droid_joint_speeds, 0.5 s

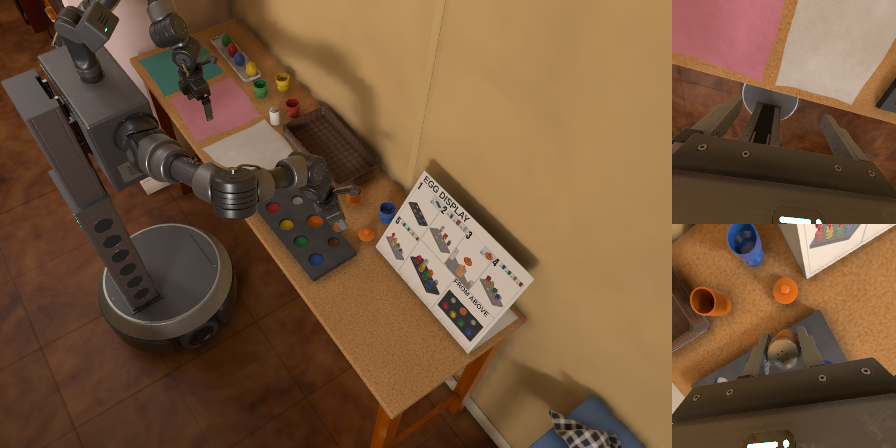R joints -16 112 -4 107 -49 0 135, 445 -615 107, 33 -12 -94, -34 -94 0, 35. L joints 137 -9 -105 120 -45 29 -136, 313 -45 203, 0 0 -100, 0 -100 0, 110. Torso joints 676. Camera -174 -1389 1486, 35 46 -82, 80 -60 1

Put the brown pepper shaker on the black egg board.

[0.23, -0.11, -0.25, 0.05, 0.00, -0.09, -0.09, 0.71, 0.00, 0.00, 0.00, 0.00, 0.00, 0.00, 0.00, 0.00, 0.000]
